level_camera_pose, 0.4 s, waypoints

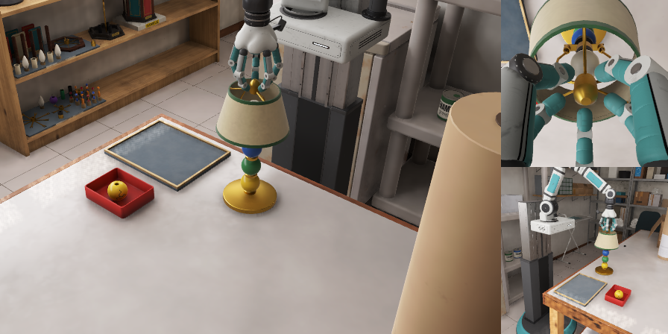R 35 650 1311, 1 100 -2, -5 -2 -100, 43, tips 0 -30 146, 29 -9 146, 18 24 146, -17 24 146, -28 -9 146. Base. Camera 1005, 2 57 82, 100 -4 0
R509662578501600498495498400043t500500500i500500500m500500500r500500500l500500500 B500500500

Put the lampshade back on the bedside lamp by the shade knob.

R509649583501600498495498400044m500501500l499499500
